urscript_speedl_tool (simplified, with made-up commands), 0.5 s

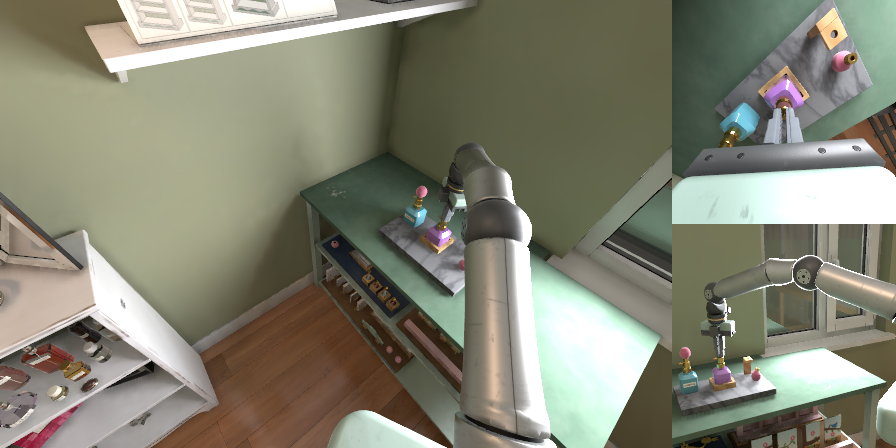R 359 640 651, 0 100 0, 4 0 -100, 6. Base. Camera 794, 0 72 69, 100 0 0

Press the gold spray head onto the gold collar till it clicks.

speedl(in_tool([0.000, 0.002, 0.026, 0.00, 0.00, 0.00]), a=5)
rq_move(255)
set_base([0.000, 0.000, 0.000])
